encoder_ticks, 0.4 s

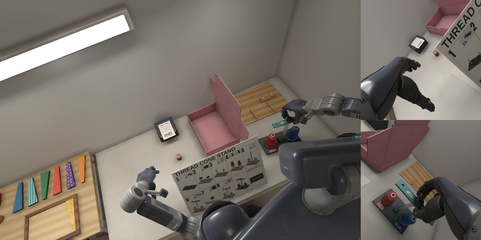R joints 98 103 -102 127 76 -39 29, 375 -317 238, -2 -1 -100, 99 15 -2, 32, tips 15 23 124, 24 70 125, 7 71 125, -10 40 66, -22 39 59. L joints 50 29 -5 107 42 -115 -46, 401 381 218, 0 0 -100, -90 43 0, 96, tips 15 12 123, 21 -106 124, 4 -106 125, -13 -107 122, -28 -104 102. Torso joints 647. Base. Camera 17 249 1151, 56 -10 -82, -41 -89 -18
3160,3223,884,3492,2914,1605,2373,32,15,23,124,24,70,125,7,71,125,-10,40,66,-22,39,59,2619,2381,1993,3264,2524,738,1528,96,15,12,123,21,-106,124,4,-106,125,-13,-107,122,-28,-104,102,647,0,0,2048

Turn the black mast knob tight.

3163,3127,940,3358,3284,1497,1700,33,15,23,124,24,71,125,7,71,125,-10,40,66,-21,39,59,2619,2381,1993,3265,2524,738,1528,96,15,12,123,21,-106,124,4,-106,125,-13,-107,122,-28,-104,102,647,0,0,2048
